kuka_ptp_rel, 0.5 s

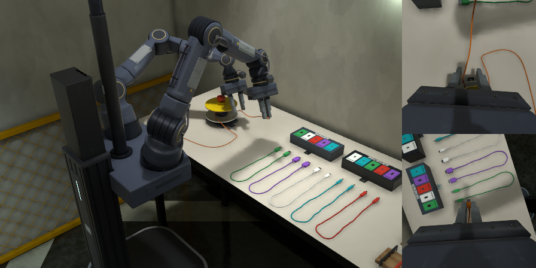R joints -25 36 -28 91 -28 66 120, 482 -275 974, -9 -36 -93, -97 25 0, 10. L joints 6 67 48 73 -45 62 -55, 541 -53 901, -8 -40 -91, -98 18 1, 35. Torso joints 513. Base. Camera -629 -1297 1777, 52 69 -51, 77 -63 -5

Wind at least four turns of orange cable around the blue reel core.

R: PTP_REL {A1 -0.85, A2 -0.95, A3 -0.19, A4 2.24, A5 -0.74, A6 -0.82, A7 0.46}
R: GRIP(0.0)
L: PTP_REL {A1 1.46, A2 -4.26, A3 2.09, A4 0.07, A5 2.01, A6 4.12, A7 -0.85}
L: GRIP(35.5)
